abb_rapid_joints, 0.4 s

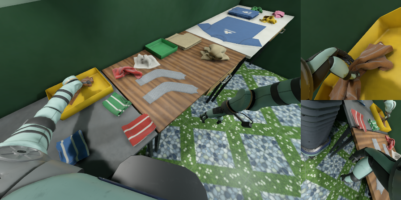R joints 111 52 -144 105 -23 19 88, 423 -209 854, 0 -24 -97, 2 97 -24, 53, tips 13 7 104, 18 72 106, 3 72 105. L joints 23 50 -4 58 11 -51 79, 525 677 822, 20 32 -92, -55 -75 -38, 32, tips 12 -16 104, 18 -61 105, 3 -61 105. Torso joints 265. Base. Head 14 49. Camera 121 21 1382, 56 16 -81, 25 -97 -2
T_ROB_R: MoveAbsJ [111.4,52.0,-143.9,105.2,-23.2,19.5,88.1], vmax, fine, tool0;
T_ROB_R: g_MoveTo 52.8;
T_ROB_R: Set_thumb [12.5,6.6,104.3];
T_ROB_R: Set_index [17.7,71.9,105.5];
T_ROB_R: Set_middle [3.2,72.1,105.1];
T_ROB_L: MoveAbsJ [23.3,50.2,-4.3,57.8,10.7,-51.4,78.7], vmax, fine, tool0;
T_ROB_L: g_MoveTo 32.2;
T_ROB_L: Set_thumb [12.5,-16.3,104.4];
T_ROB_L: Set_index [17.6,-60.7,105.5];
T_ROB_L: Set_middle [3.1,-61.4,105.2];
Set_torso [265.0];
Set_base [0.0,0.0,0.0];
Set_head [14.3,48.6];

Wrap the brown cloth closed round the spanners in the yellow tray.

T_ROB_R: g_MoveTo 53.0;
T_ROB_R: Set_thumb [12.6,6.5,104.3];
T_ROB_R: Set_index [17.7,72.4,105.4];
T_ROB_R: Set_middle [3.3,72.3,105.2];
T_ROB_L: MoveAbsJ [23.6,51.5,-3.3,58.5,14.2,-51.8,77.0], vmax, fine, tool0;
T_ROB_L: g_MoveTo 44.5;
T_ROB_L: Set_thumb [12.4,-11.1,104.5];
T_ROB_L: Set_index [17.6,-67.2,105.4];
T_ROB_L: Set_middle [3.1,-68.2,105.2];
Set_head [14.2,48.6];
